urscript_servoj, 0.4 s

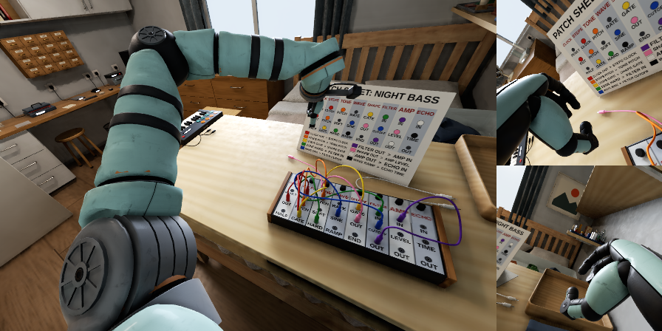R joints 35 70 -1 122 77 -54 62, 545 -239 1097, 44 52 -73, 83 6 55, 13, tips 14 22 91, 14 57 91, 5 37 62. L joints 132 77 -119 100 -124 85 -124, 575 341 1054, -5 6 -100, -82 -57 1, 13, tips 14 -22 90, 14 -57 92, 6 -37 62. Torso joints 200. Base. Head 50 34. Camera 145 68 1329, 43 64 -64, 75 -64 -14
servoj([0.6112, 1.2227, -0.0143, 2.1316, 1.3375, -0.9495, 1.0774]) # right
rq_move(215) # right
set_thumb([0.014, 0.022, 0.091]) # right
set_index([0.014, 0.057, 0.091]) # right
set_middle([0.005, 0.037, 0.062]) # right
servoj([2.3040, 1.3372, -2.0757, 1.7367, -2.1589, 1.4804, -2.1563]) # left
rq_move(214) # left
set_thumb([0.014, -0.022, 0.090]) # left
set_index([0.014, -0.057, 0.092]) # left
set_middle([0.006, -0.037, 0.062]) # left
set_torso([0.200])
set_base([0.000, 0.000, 0.0000])
set_head([0.8700, 0.5863])

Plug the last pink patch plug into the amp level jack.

rq_move(214) # right
set_thumb([0.014, 0.022, 0.090]) # right
servoj([2.2266, 1.4037, -2.1189, 1.6029, -2.1454, 1.2390, -2.6442]) # left
set_thumb([0.015, -0.021, 0.090]) # left
set_index([0.015, -0.057, 0.092]) # left
set_head([0.8685, 0.5863])
